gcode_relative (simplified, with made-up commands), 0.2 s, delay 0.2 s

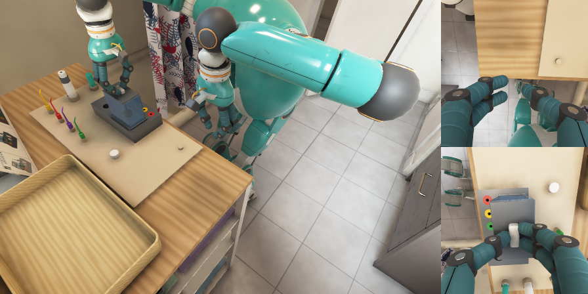R 490 -22 1013, 2 3 -100, 97 23 2, 8, tips 0 -13 145, 12 12 147, -12 12 147. L 374 263 1015, -1 0 -100, 22 -98 0, 17, tips 0 18 146, 12 -16 147, -12 -16 146. Base. Camera 646 604 1451, -43 -49 -76, -78 62 4

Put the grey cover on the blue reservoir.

T1 G91 G1 X-0.1 Y0.0 Z0.8 A0.0 B0.0 C0.0 S8.8
T1 M100 (thumb) 0.0 -7.2 2.1
T1 M100 (index) 0.0 8.1 2.0
T1 M100 (middle) 0.0 7.1 2.0
T2 G91 G1 X0.0 Y0.0 Z0.0 A0.0 B0.0 C0.0 S17.3
